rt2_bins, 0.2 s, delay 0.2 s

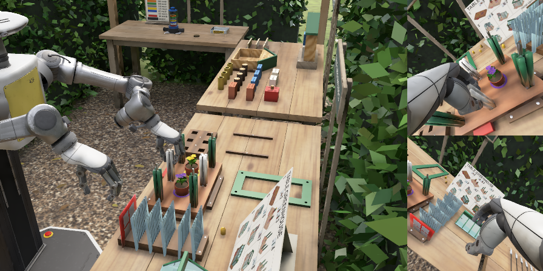R 574 -435 300, 0 0 -100, 100 0 0, 56, tips 13 14 134, 25 87 136, 6 87 136, -11 87 132. L 653 5 127, 3 2 -100, -100 9 -3, 21, tips 15 -30 134, 25 -68 135, 7 -68 135, -11 -62 132. Base. Camera 976 -1226 926, -14 87 -48, 99 15 -1

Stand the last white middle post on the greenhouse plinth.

0 157 142 114 129 128 124 193 128 132 128 128 122 128 128 122 128 128 122 128 128 128 132 128 128 128 184 127 133 128 128 124 128 128 124 128 128 123 128 128 128 128
